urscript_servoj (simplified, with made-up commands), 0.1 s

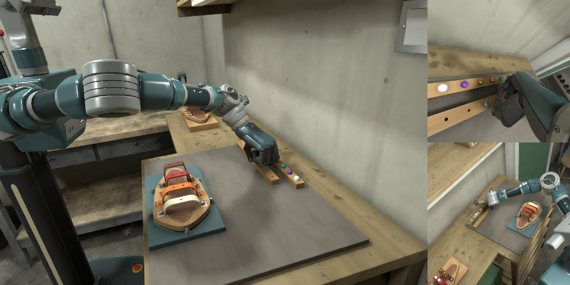R joints 104 25 -118 79 67 -69 94, 687 -121 27, 1 -1 -100, 86 -51 1, 1, tips 18 34 106, 19 56 108, 6 44 72, -10 40 64, -21 39 58. Torso joints 615. Base. Camera 560 -780 415, -1 91 -41, 100 -2 -8
servoj([1.8104, 0.4354, -2.0620, 1.3874, 1.1684, -1.2030, 1.6366])
rq_move(254)
set_thumb([0.018, 0.034, 0.106])
set_index([0.019, 0.056, 0.108])
set_middle([0.006, 0.044, 0.072])
set_ring([-0.010, 0.040, 0.064])
set_little([-0.021, 0.039, 0.058])
set_torso([0.615])
set_base([0.000, 0.000, 0.0000])

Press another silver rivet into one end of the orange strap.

servoj([1.8204, 0.4379, -2.0540, 1.3875, 1.1765, -1.2117, 1.6255])
rq_move(255)
set_thumb([0.018, 0.035, 0.105])
set_index([0.019, 0.054, 0.106])
set_middle([0.006, 0.044, 0.070])
set_ring([-0.010, 0.040, 0.061])
set_little([-0.020, 0.039, 0.056])
set_base([0.000, 0.000, -0.0002])
